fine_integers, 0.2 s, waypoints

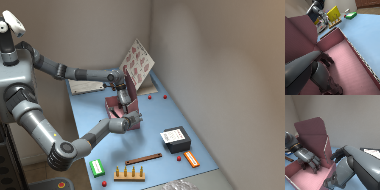R 569 -106 987, -2 71 -70, 98 16 13, 63, tips 16 7 124, 27 87 125, 6 86 125, -16 87 121. L 589 79 878, 1 1 -100, -22 98 0, 75, tips 17 -2 124, 28 -94 124, 6 -93 124, -17 -95 121. Base. Camera 229 -1265 2059, 27 75 -60, 95 -31 4
56862,-10576,98696,-15770,-19559,-7932,6344,1640,681,12381,2724,8726,12504,560,8624,12472,-1617,8691,12111,58912,7912,87814,-3471,31113,64,7496,1710,-171,12417,2785,-9356,12445,560,-9278,12358,-1692,-9516,12110,0,0,0

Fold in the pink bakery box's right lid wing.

57003,-8519,98196,-16219,-20980,-8722,6210,1628,638,12324,2641,8298,12488,560,8543,12484,-1571,8600,12126,58820,8258,86638,-3406,31199,46,7800,1716,50,12385,2757,-9329,12486,560,-9498,12422,-1657,-9484,12106,24,0,-1
